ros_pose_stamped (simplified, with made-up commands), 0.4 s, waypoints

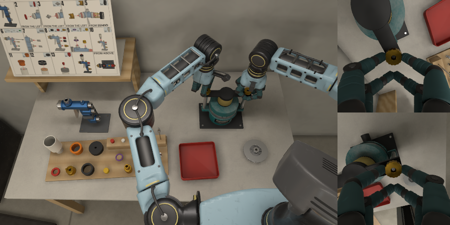R 534 -51 204, 0 0 -100, -29 -96 0, 23, tips 19 -20 130, 19 19 131, -19 6 126, -19 -5 126. L 560 117 205, 0 0 -100, -90 43 0, 23, tips 18 19 130, 19 -20 131, -19 -5 127, -19 5 126. Base. Camera -10 200 1032, 49 5 -87, 2 -100 -4
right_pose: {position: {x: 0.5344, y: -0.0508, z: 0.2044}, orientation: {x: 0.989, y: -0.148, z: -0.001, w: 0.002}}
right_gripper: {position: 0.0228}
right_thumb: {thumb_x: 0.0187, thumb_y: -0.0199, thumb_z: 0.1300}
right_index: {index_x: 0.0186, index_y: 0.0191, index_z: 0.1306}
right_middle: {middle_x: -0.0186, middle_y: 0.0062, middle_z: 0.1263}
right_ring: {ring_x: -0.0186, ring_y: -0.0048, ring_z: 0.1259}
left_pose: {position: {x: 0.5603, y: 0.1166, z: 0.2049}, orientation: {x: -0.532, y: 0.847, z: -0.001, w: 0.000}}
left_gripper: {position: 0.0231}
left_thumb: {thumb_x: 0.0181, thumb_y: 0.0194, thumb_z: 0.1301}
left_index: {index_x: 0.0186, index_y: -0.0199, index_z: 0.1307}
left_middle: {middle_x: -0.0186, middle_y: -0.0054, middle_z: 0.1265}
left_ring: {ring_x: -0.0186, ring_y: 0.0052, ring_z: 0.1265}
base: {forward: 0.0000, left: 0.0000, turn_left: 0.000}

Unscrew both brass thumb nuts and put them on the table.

right_pose: {position: {x: 0.5396, y: -0.0696, z: 0.2050}, orientation: {x: 0.920, y: 0.391, z: -0.001, w: 0.002}}
right_gripper: {position: 0.0084}
right_thumb: {thumb_x: 0.0187, thumb_y: -0.0006, thumb_z: 0.1223}
right_index: {index_x: 0.0186, index_y: -0.0093, index_z: 0.1171}
right_middle: {middle_x: -0.0186, middle_y: -0.0068, middle_z: 0.1191}
right_ring: {ring_x: -0.0186, ring_y: 0.0072, ring_z: 0.1188}
left_pose: {position: {x: 0.5410, y: 0.1138, z: 0.2053}, orientation: {x: -0.896, y: 0.444, z: 0.000, w: 0.001}}
left_gripper: {position: 0.0083}
left_thumb: {thumb_x: 0.0183, thumb_y: 0.0016, thumb_z: 0.1229}
left_index: {index_x: 0.0186, index_y: 0.0093, index_z: 0.1170}
left_middle: {middle_x: -0.0186, middle_y: 0.0102, middle_z: 0.1171}
left_ring: {ring_x: -0.0186, ring_y: -0.0104, ring_z: 0.1171}
